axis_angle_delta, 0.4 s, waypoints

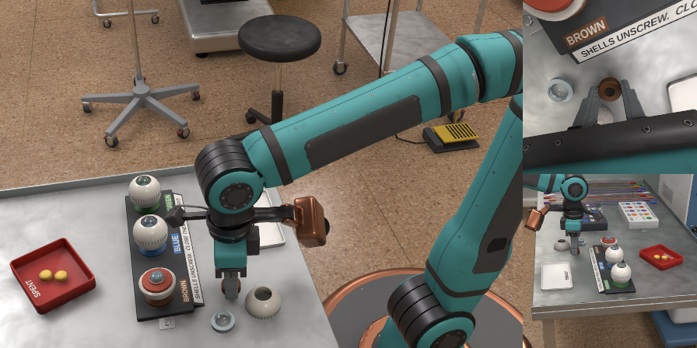R 457 -123 876, 0 0 -100, -52 -86 0, 31. Camera 807 457 1655, -45 -64 -63, -82 57 1

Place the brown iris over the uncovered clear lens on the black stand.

position: 3.6 -1.6 5.2; rotation: -0.05 -0.07 -1.00 0.2; gripper: 2.8
